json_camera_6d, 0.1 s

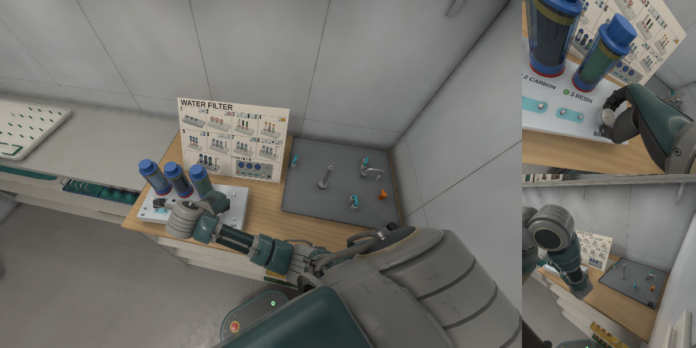R -154 129 703, 1 55 83, 36 -78 51, 31, tips 13 23 124, 24 67 125, 6 69 125, -10 42 56, -22 42 51. Base. Head -27 56. Camera 737, 0 -56 -83
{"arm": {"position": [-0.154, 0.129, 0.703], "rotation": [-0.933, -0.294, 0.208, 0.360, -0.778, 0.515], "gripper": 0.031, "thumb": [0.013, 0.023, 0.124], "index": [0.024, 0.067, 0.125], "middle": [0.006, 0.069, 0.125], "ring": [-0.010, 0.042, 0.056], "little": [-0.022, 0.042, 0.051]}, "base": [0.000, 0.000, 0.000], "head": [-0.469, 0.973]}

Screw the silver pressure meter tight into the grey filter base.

{"arm": {"position": [-0.155, 0.129, 0.702], "rotation": [-0.933, -0.291, 0.210, 0.359, -0.779, 0.514], "gripper": 0.016, "thumb": [0.019, 0.041, 0.120], "index": [0.023, 0.060, 0.124], "middle": [0.006, 0.061, 0.122], "ring": [-0.010, 0.044, 0.055], "little": [-0.022, 0.042, 0.051]}, "base": [0.000, 0.000, 0.000], "head": [-0.468, 0.972]}
